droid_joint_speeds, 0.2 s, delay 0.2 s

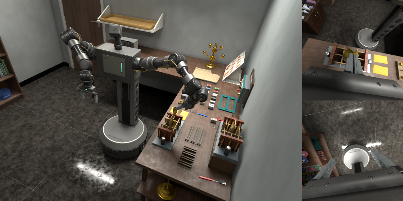R joints 133 -4 -134 110 -34 27 -159, 456 -35 163, 0 0 -100, 0 -100 0, 110. L joints -36 129 -22 59 -50 97 -10, 378 646 255, -2 -65 -76, -100 5 -2, 2. Torso joints 654. Base. Camera 1433 819 1063, -77 -27 -58, -37 93 6

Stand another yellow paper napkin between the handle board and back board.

[0.00, 0.01, 0.00, 0.01, 0.00, -0.01, 0.00, 0.00, 0.04, -0.12, 0.17, 0.13, -0.09, -0.33, 0.04, 0.95, 0.000, 0.000, 0.000, 0.00]
